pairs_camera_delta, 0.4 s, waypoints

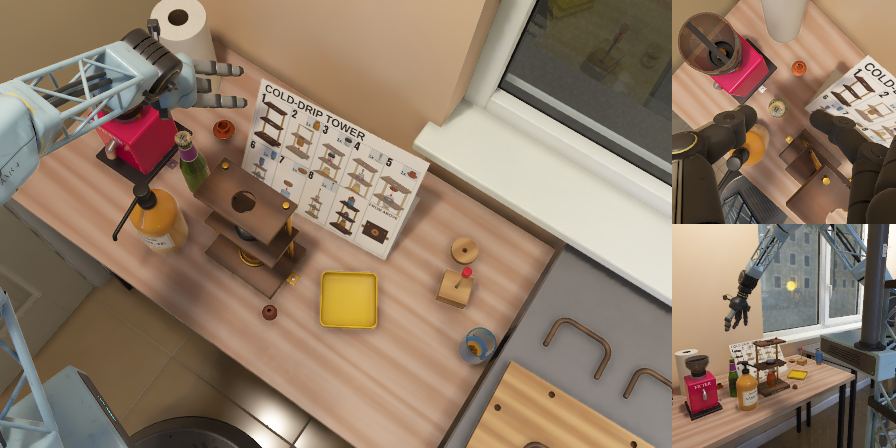R -309 -251 1255, -9 -6 99, 99 -9 9, 55, tips 0 -40 176, 30 123 159, 0 38 178, -30 125 157. Base. Camera 1505, 3 -37 -93

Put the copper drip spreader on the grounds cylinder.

position x=+21 y=-84 z=+82 rotation rx=-6.9 ry=-5.7 rz=-16.9 thumb thumb_x=+0 thumb_y=+0 thumb_z=+0 index index_x=+0 index_y=+3 index_z=-3 middle middle_x=+0 middle_y=+0 middle_z=+0 ring ring_x=+0 ring_y=+0 ring_z=+0 | base forward=+0 left=+0 turn_left=+0.0
